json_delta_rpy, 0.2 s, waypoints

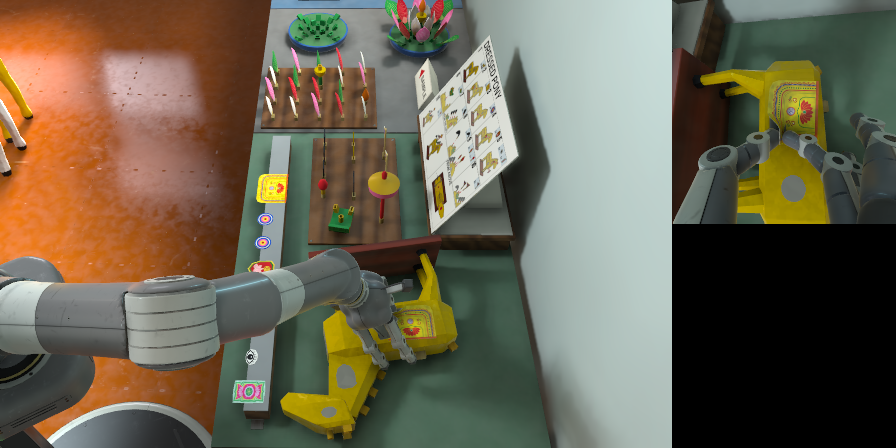R 711 -147 110, 50 -1 -87, -41 -88 -23, 1, tips 0 -17 174, 30 94 176, 0 8 177, -30 94 177. Base. Camera 279 -698 1266, 31 55 -78, 87 -50 -1

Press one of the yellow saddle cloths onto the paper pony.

{"arm": {"position": {"x": -0.2, "y": 0.2, "z": -3.6}, "rotation": {"roll": -0.1, "pitch": 0.3, "yaw": 0.0}, "grip": 0.07, "thumb": {"thumb_x": 0.0, "thumb_y": -6.0, "thumb_z": 1.0}, "index": {"index_x": 0.0, "index_y": 0.7, "index_z": 0.1}, "middle": {"middle_x": 0.0, "middle_y": 5.1, "middle_z": 2.2}, "ring": {"ring_x": 0.0, "ring_y": -0.3, "ring_z": 0.1}}}
